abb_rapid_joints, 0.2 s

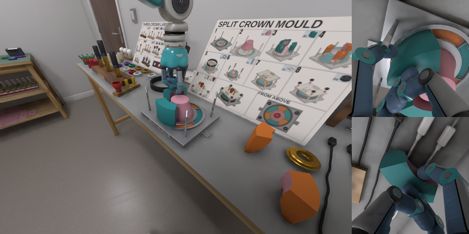R joints 50 109 -137 59 -4 50 -126, 35 -824 64, -1 0 -100, -79 -61 0, 0, tips 0 22 81, 21 0 123, 0 -5 106, -22 0 124. L joints 94 27 -102 69 -73 66 -5, 529 94 76, 0 0 -100, 50 -87 0, 0, tips 0 -22 82, 29 0 124, 0 4 107, -24 0 123. Torso joints 495. Base. Head 11 38. Camera 161 17 251, 77 16 -62, 20 -98 0
T_ROB_R: MoveAbsJ [50.0,109.2,-137.3,58.7,-3.6,50.0,-126.0], vmax, fine, tool0;
T_ROB_R: g_MoveTo 0.0;
T_ROB_R: Set_thumb [0.0,22.0,81.2];
T_ROB_R: Set_index [20.8,0.0,123.5];
T_ROB_R: Set_middle [0.0,-4.9,105.6];
T_ROB_R: Set_ring [-21.9,0.0,124.1];
T_ROB_L: MoveAbsJ [93.5,27.5,-101.9,69.4,-73.1,65.9,-4.7], vmax, fine, tool0;
T_ROB_L: g_MoveTo 0.0;
T_ROB_L: Set_thumb [0.0,-22.1,82.0];
T_ROB_L: Set_index [29.0,0.0,123.8];
T_ROB_L: Set_middle [0.0,3.7,106.5];
T_ROB_L: Set_ring [-23.7,0.0,122.8];
Set_torso [494.9];
Set_base [0.0,0.0,0.0];
Set_head [11.4,38.2];

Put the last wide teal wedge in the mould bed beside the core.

T_ROB_R: MoveAbsJ [50.0,109.2,-137.3,58.7,-3.5,50.0,-126.0], vmax, fine, tool0;
T_ROB_R: Set_thumb [0.0,23.0,82.5];
T_ROB_R: Set_index [11.8,0.0,120.5];
T_ROB_R: Set_middle [0.0,-10.4,101.8];
T_ROB_R: Set_ring [-19.0,0.0,121.9];
T_ROB_L: MoveAbsJ [93.5,27.4,-102.0,69.5,-73.2,65.7,-4.5], vmax, fine, tool0;
T_ROB_L: Set_thumb [0.0,-23.1,85.0];
T_ROB_L: Set_index [29.3,0.0,123.4];
T_ROB_L: Set_middle [0.0,9.7,101.5];
T_ROB_L: Set_ring [-28.7,0.0,124.8];
